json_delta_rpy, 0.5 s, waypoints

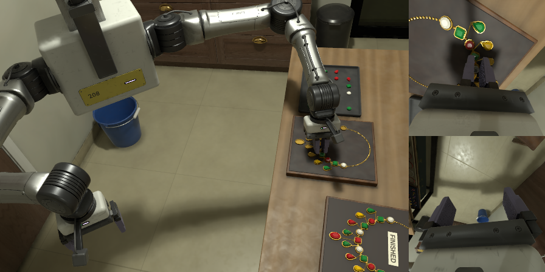R 603 -151 1054, 0 0 -100, 0 -100 0, 94. L 507 511 852, 24 -10 -97, -38 -92 0, 13. Camera 1068 -1 1742, -65 18 -74, 40 91 -13

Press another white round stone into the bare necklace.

{"right": {"position": {"x": 0.0, "y": -0.3, "z": 0.0}}, "left": {"position": {"x": 0.1, "y": 0.9, "z": -9.6}, "grip": 0.00}}
